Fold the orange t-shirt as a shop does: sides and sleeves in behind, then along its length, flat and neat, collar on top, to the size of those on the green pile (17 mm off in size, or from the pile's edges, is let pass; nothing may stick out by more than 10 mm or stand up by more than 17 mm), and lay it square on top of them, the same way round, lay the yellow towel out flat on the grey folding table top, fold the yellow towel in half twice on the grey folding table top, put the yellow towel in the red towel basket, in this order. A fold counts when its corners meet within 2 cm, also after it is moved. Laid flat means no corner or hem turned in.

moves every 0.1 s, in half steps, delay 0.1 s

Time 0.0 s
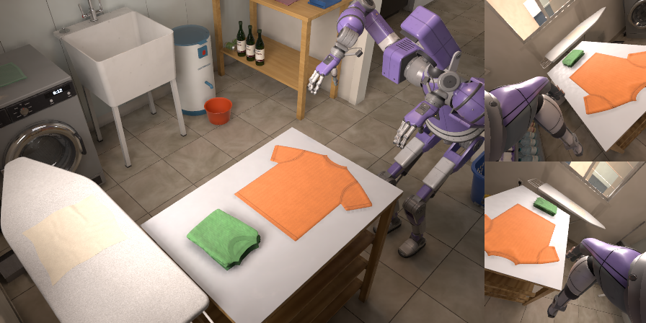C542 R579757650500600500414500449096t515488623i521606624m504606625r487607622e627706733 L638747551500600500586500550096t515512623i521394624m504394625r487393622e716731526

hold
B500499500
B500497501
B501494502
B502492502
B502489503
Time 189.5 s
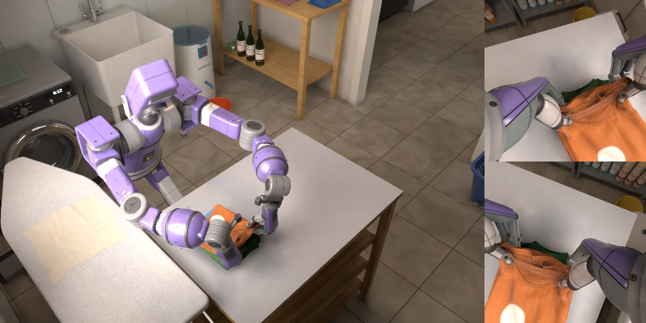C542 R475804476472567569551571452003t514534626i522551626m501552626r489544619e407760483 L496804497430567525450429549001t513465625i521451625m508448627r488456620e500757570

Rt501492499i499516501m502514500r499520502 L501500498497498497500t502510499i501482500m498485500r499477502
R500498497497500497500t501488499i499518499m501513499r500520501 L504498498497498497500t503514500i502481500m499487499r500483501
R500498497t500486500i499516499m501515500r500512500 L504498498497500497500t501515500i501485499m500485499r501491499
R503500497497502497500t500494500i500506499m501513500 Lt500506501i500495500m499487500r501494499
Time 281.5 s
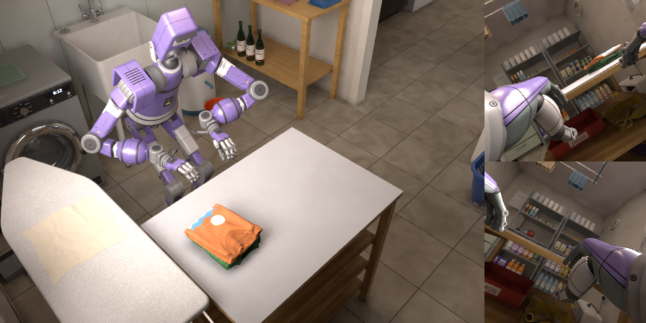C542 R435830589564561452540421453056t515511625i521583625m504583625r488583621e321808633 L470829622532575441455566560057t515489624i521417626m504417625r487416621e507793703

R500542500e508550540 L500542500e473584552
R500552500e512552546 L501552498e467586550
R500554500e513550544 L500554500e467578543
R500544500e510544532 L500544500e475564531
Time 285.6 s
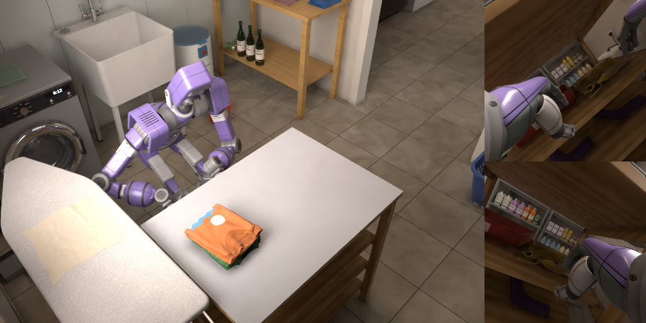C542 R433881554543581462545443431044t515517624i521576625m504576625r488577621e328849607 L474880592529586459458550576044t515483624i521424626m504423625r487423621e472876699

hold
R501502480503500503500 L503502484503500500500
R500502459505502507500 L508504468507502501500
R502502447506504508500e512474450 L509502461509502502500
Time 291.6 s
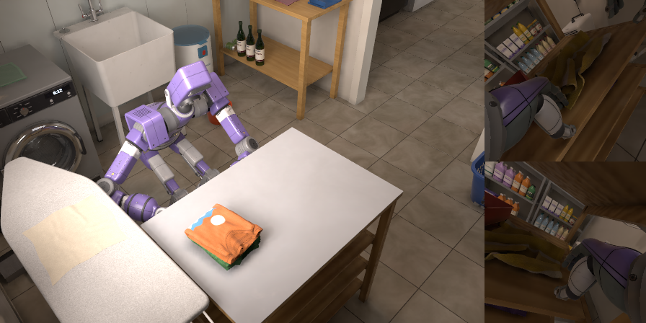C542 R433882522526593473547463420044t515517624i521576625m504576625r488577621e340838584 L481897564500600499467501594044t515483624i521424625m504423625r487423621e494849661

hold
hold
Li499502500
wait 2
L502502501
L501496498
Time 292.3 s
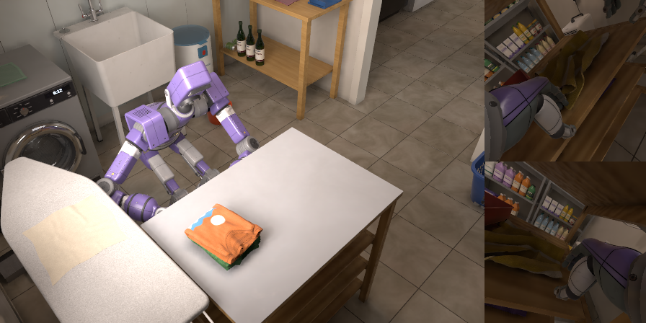C542 R433882522526593473547463420044t515517624i521576625m504576625r488577621e340838584 L480897566500600499467501595044t515483624i521424625m504423625r487423621e494849662

L501492496
L499492494
L499494492500492500500i500499500
L499498486500484500500i501498500
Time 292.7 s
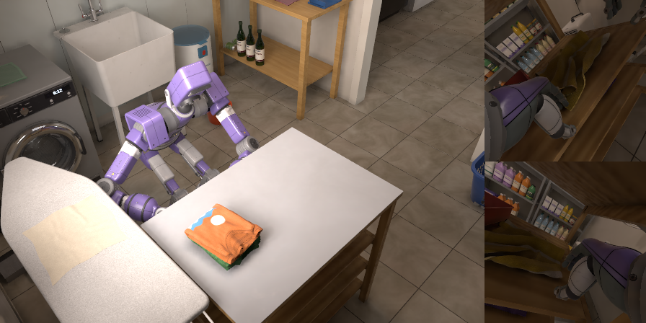C542 R433882522526593473547463420044t515517624i521576625m504576625r488577621e340838584 L480896566500600500467500594043t515483624i520426625m504423625r487423621e494849661

L497500485500482500500
L499502486500484500500
L499506492500490500500
L501508496
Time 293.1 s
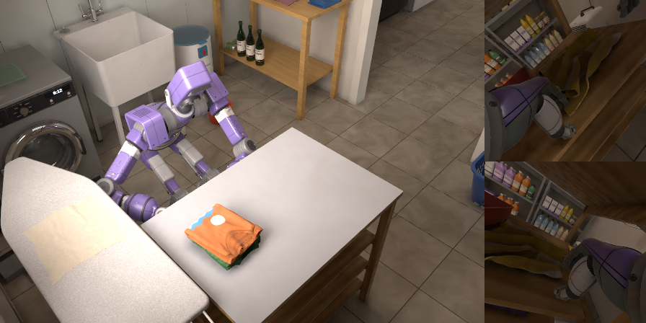C542 R433882522526593473547463420044t515517624i521576625m504576625r488577621e340838584 L480895563500600500456500590044t515483624i521424625m504423625r487423621e490849658

L501510498
L500510500
L498508506
L495508512
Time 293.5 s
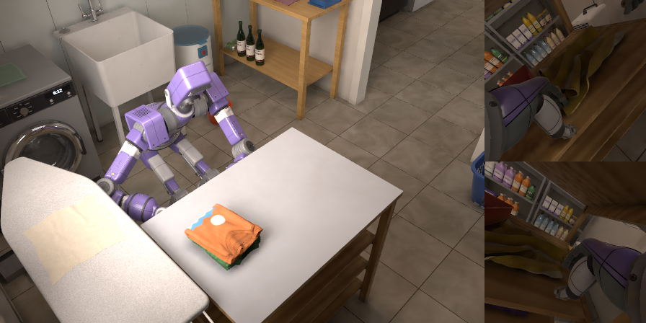C542 R433882522526593473547463420044t515517624i521576625m504576625r488577621e340838584 L480897562500600499455501589043t515483624i521425625m504424625r487423621e489849657

L495508516i499500500
L493508518
L493508518e510504510
L495508519m500501501
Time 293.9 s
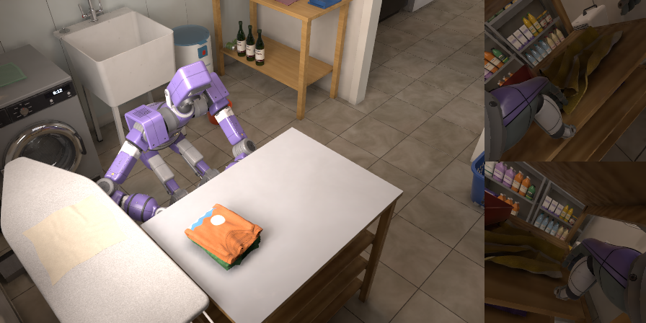C542 R433882522526593473547463420044t515517624i521576625m504576625r488577621e340838584 L479897564500600499455501589045t515483624i521422625m504423625r487423621e490850659

L495508519i500502500
L492508519
L492508519i501503500m500502500
L493508518
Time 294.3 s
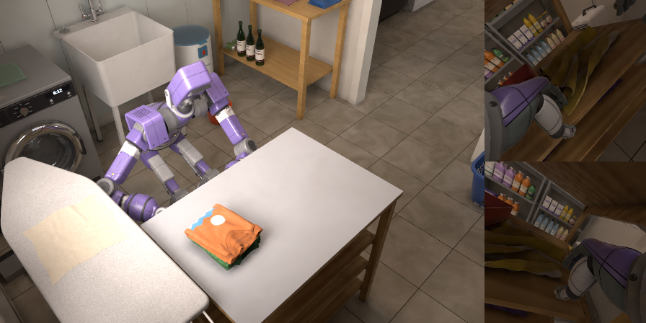C542 R433882522526593473547463420044t515517624i521576625m504576625r488577621e340838584 L478897567500600499455501589045t515483624i520423625m504423626r487423621e492851662

L495510516495498496500
L493512515490498490500
L493512515489498488500
L494512513487498487500
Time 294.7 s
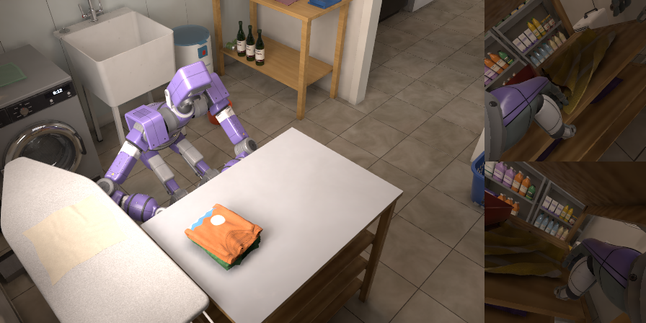C542 R433882522526593473547463420044t515517624i521576625m504576625r488577621e340838584 L476897570504600494454507589044t515483624i521424625m504424625r487423621e492854665

L493512512487498487500
L493512512486498489500
L493512512486498489500i499502500
L494512513486498486500e495512519
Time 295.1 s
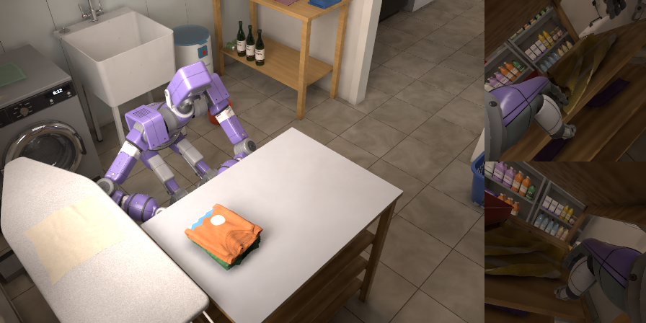C542 R433882522526593473547463420044t515517624i521576625m504576625r488577621e340838584 L476898572513598485454520587044t515483624i521424625m504424625r487423621e491858670

L493512512486498486500e495512516
L493512512487498487500i500503500
L493512512486498489500
L494512513486498489500
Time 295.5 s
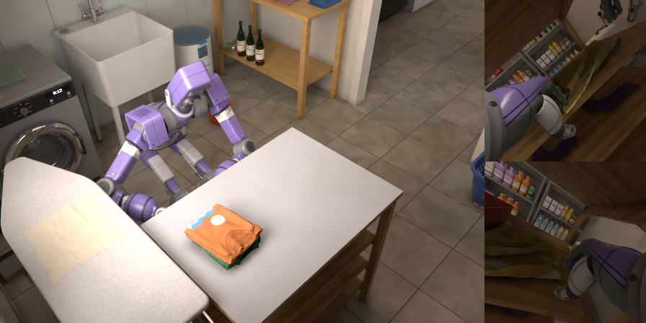C542 R433882522526593473547463420044t515517624i521576625m504576625r488577621e340838584 L475899574524593473456536582044t515483624i521423626m504424626r487423621e490861673

L494512513486496486500
L493512512486496486500i500504499m500501499
L493512512487498487500
L494512511487498487500
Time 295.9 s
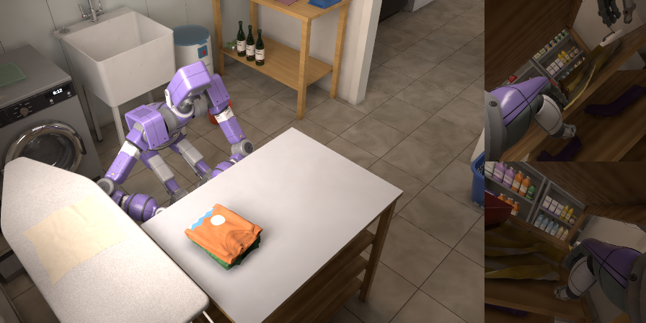C542 R433882522526593473547463420044t515517624i521576625m504576625r488577621e340838584 L474900576534586463458549576044t515483624i521423626m504424625r487423621e487864677

hold
L499506504498500499500
hold
hold
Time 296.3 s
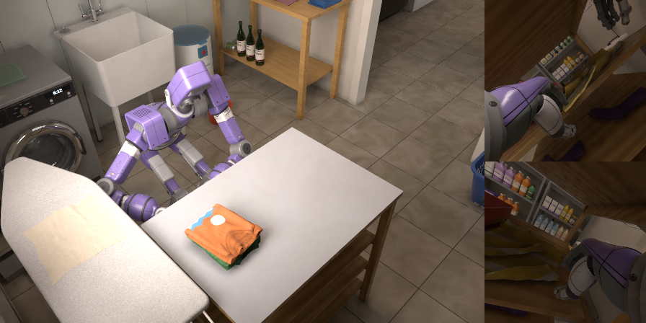C542 R433882522526593473547463420044t515517624i521576625m504576625r488577621e340838584 L473901577539582458460557572044t515483624i521424625m504424625r487423621e485866678

Li500504500m500500501
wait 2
L499508504495498496500
L498510506491496492500e493504502
L496512505488496493500
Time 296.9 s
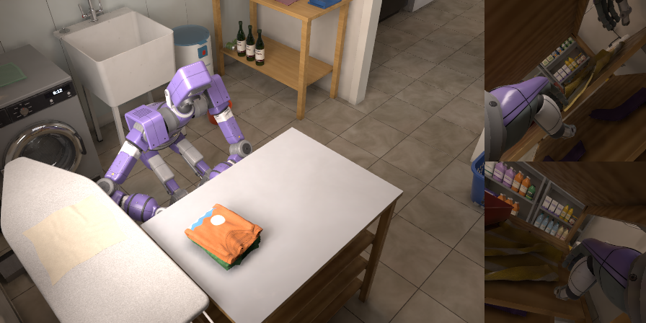C542 R433882522526593473547463420044t515517624i521576625m504576625r488577621e340838584 L473901577541580456461559570044t515483624i521424625m504424626r487423621e485866679

L496512505486496491500
L496508505488496493500m500500499
L497504500489498494500
L497502497489498491500
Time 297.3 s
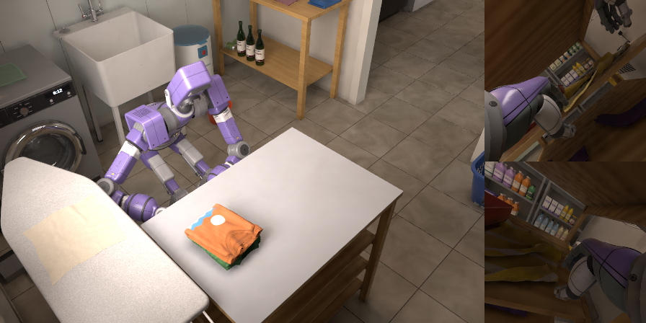C542 R433882522526593473547463420044t515517624i521576625m504576625r488577621e340838584 L472902577547572449463568563043t515483624i521425625m504424625r487423621e482867679

L497502497488496493500
L495504496487496494500i500501500
L495504493485494496500
L495504493484494495500i500499500
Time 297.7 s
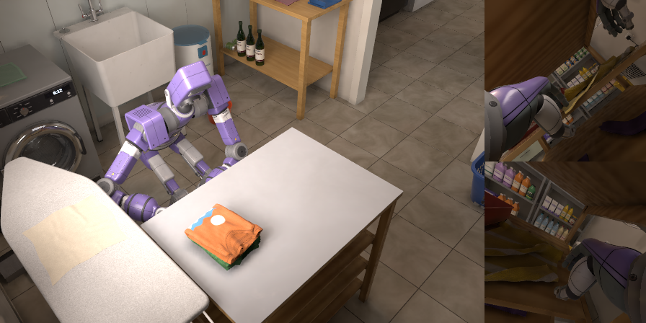C542 R433882522526593473547463420044t515517624i521576625m504576625r488577621e340838584 L472902576552564444465576555042t515483624i521427625m504424625r487423621e479869678

L494506492484494495500
L495506493485494496500i500498500
L495504493485496496500i500498500
L497504495490498497500i500498500
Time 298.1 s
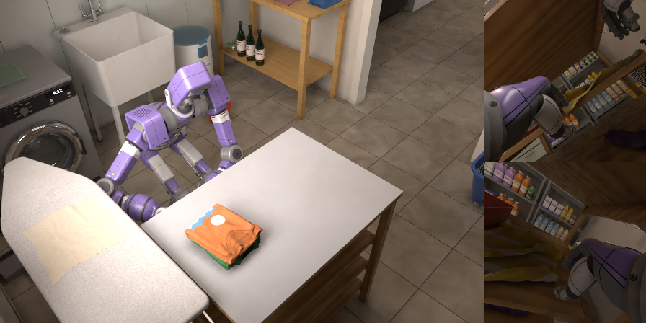C542 R433882522526593473547463420044t515517624i521576625m504576625r488577621e340838584 L471903575557555439466583544043t515483624i521425625m504424625r487423621e473869675

L498502499
hold
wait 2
L501498498t500497500i500503500m500503500r500503500
L503496497t500495500i500505500m500504500r500505500
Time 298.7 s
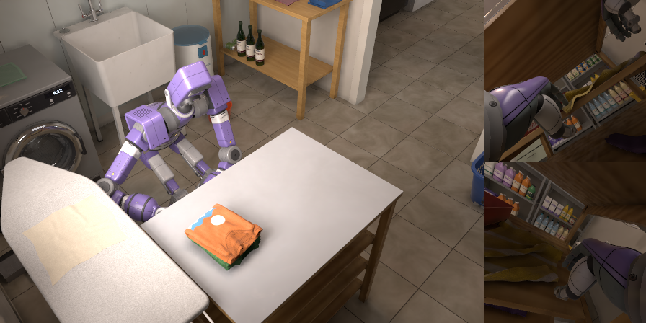C542 R433882522526593473547463420044t515517624i521576625m504576625r488577621e340838584 L471903574558553438466585541044t515483624i521424625m504424625r487423621e471870674

L503494497m500504500r500505500
L501494498t500496500i500505500m500504500r500505500
L501496498t500497500i500505500m500504500r500505500
L503496497t500497500i500505500m500504500r500505500
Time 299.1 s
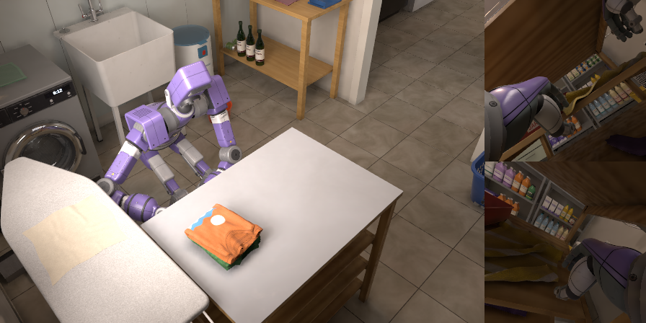C542 R433882522526593473547463420044t515517624i521576625m504576625r488577621e340838584 L471902574558553438466585541034t515478624i521429625m504428625r487429621e471869674

L503496497t500497500i500505500m500504500r500505500
L503496497t500497500i500505500m500504500r500505500
L501496498t500496500i500505500m500504500r500505500
L501496498i500505500m500504500r500505500
